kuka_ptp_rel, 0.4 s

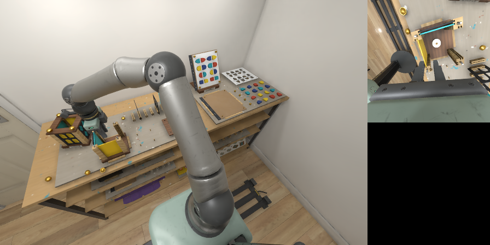R joints 2 40 50 91 -33 65 -24, 512 286 200, 0 0 -100, 98 -19 0, 22. Torso joints 579. Base. Camera 1 116 726, 58 -29 -76, -44 -90 0

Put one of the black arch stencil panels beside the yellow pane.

PTP_REL {A1 1.73, A2 3.10, A3 -7.81, A4 -12.99, A5 3.64, A6 5.18, A7 18.00}
